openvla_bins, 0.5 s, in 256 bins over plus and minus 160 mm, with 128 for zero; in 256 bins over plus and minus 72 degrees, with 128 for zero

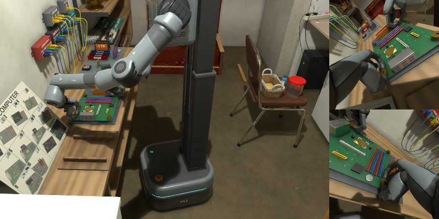R -265 -76 1512, 1 80 60, -97 -13 18, 6, tips 16 30 108, 25 63 108, 6 44 64, -13 41 57. L -445 37 1362, -1 80 60, -4 60 -80, 6, tips 17 -31 107, 25 -63 109, 6 -44 65, -13 -41 58. Base. Camera 872, 0 -80 -60

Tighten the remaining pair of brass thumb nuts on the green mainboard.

127 129 127 128 95 103 28 128 125 128 128 131 128 128 128 132 128 127 132 128 129 127 128 96 104 26 127 132 129 128 125 128 128 128 132 128 129 132 128 128 128
